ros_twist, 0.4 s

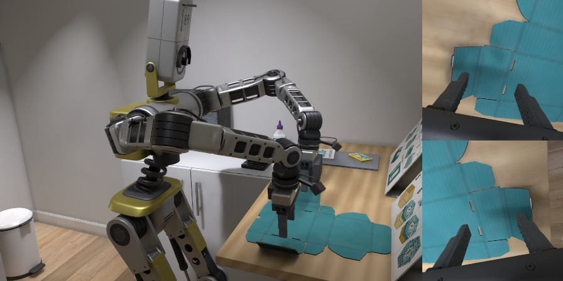R 491 -151 933, 0 12 -99, 1 -99 -12, 69. L 486 117 934, 0 -12 -99, 2 -99 12, 69. Base. Camera 715 -1044 1450, -42 86 -29, 90 43 -4

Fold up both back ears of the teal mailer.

right_twist: {linear: {x: 0.135, y: 0.035, z: -0.089}, angular: {x: -0.16, y: 0.00, z: 0.00}}
right_gripper: {position: 0.069}
left_twist: {linear: {x: 0.138, y: -0.031, z: -0.088}, angular: {x: 0.15, y: 0.00, z: 0.01}}
left_gripper: {position: 0.069}
cmd_vel: {linear: {x: 0.000, y: 0.000}, angular: {z: 0.000}}
